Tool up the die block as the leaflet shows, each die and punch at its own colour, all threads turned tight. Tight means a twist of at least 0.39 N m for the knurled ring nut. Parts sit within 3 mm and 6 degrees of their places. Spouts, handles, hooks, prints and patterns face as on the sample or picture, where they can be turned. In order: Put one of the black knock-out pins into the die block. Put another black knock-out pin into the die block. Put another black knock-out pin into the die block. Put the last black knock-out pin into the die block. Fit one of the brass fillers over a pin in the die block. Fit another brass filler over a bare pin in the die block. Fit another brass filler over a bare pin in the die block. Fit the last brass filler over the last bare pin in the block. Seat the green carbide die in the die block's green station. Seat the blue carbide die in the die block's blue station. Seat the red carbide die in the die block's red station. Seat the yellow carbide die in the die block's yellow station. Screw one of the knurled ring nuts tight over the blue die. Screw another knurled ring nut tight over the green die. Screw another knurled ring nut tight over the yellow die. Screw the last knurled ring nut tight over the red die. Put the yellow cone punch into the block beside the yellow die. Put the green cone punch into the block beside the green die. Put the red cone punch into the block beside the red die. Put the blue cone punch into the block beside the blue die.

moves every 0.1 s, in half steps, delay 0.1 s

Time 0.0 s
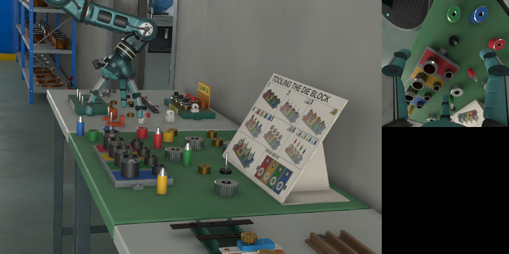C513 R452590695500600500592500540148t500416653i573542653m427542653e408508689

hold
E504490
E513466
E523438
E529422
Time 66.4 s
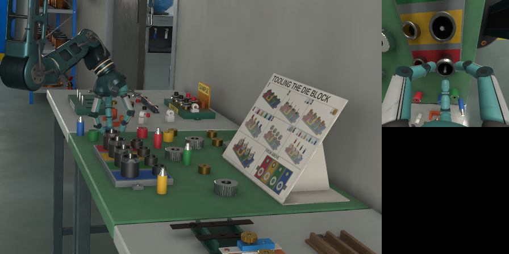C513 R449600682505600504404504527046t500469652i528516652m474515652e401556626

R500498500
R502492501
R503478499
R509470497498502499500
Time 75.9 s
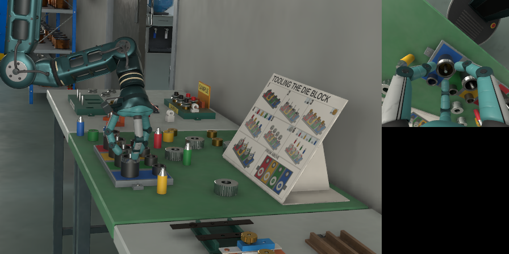C513 R468601622500600500462500593045t500469652i527515652m474515652e397556636

hold
R500490500
R501476503
R504468514500496500500
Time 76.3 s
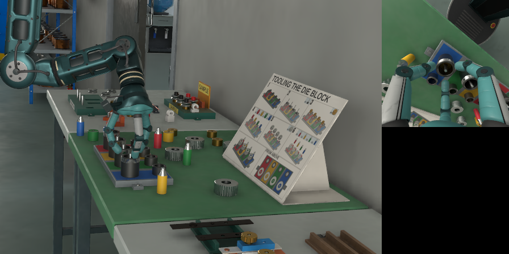C513 R468599622500600500462500593046t500469652i527516652m473515652e397556636

R509472530500488500500
R516480555500480500500
R522486583500470500500
R527490601500464500500
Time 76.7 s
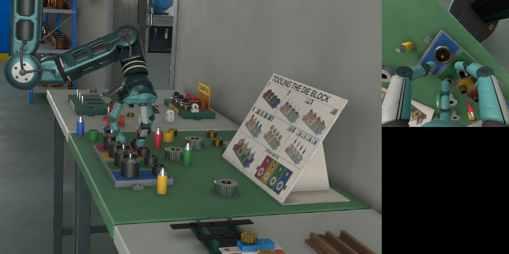C513 R471594631500600500453500588046t500469652i527516652m473516652e400556636

R529496608501464503500
R528500610501464503500
R526504609502464501500
R524504610502464501500
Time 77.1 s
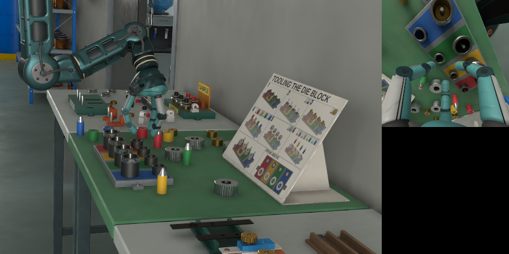C513 R476593653499600499431500573046t500469652i527516652m473516652e408557637

R524506610502464501500
R524504610502464501500
R522504610502464501500
R520504609502464501500
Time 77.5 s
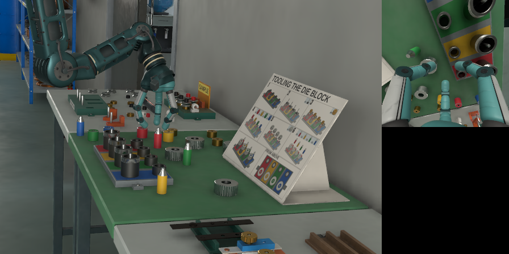C513 R481594676499600499415500553046t500469652i527516652m473516652e417556645

R520504609502466501500
R520504609502466501500
R519504611503464499500
R519502611503464499500
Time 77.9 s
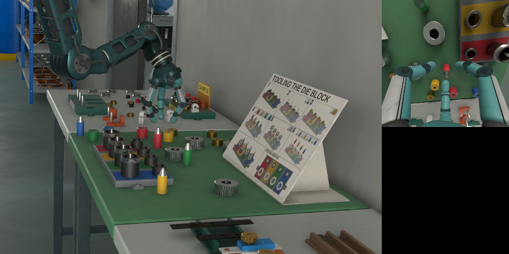C513 R485595699498600499404499529046t500469652i527516652m473516652e425552656

R517500610503466499500
R516500610500466500500
R516500610500464500500
R516500610503464499500
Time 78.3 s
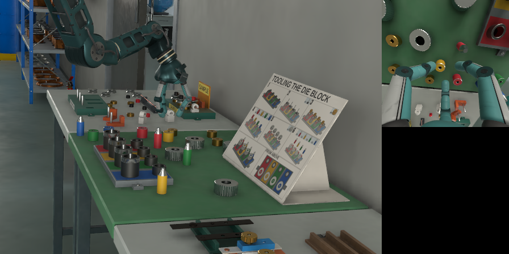C513 R489595723499600498400499504046t500469652i527516652m473516652e432546670

R516500610503464499500
R512498596503468499500
R508496574503476499500
R505498544503484499500
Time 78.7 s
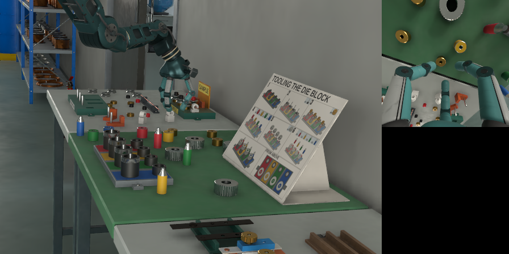C513 R492595744499600499402499480046t500469652i527516652m473516652e438535685

R503498518
hold
hold
hold
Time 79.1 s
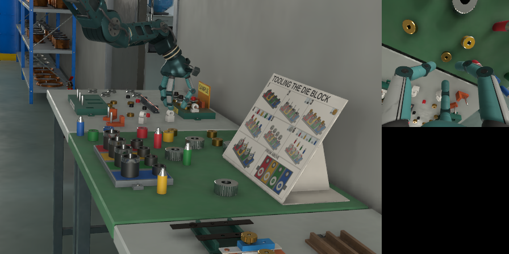C513 R492595748500600499403500475046t500469652i527516652m473516652e440531689

hold
R500510500e499512497
R500526500e501528498
R500540500e501542498
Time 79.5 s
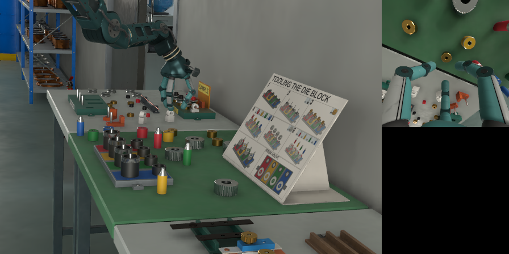C513 R492596748500600500403500475046t500469652i527516652m473516652e439531688

R500542500e500544500
R500534500e501536498
R500516500
hold
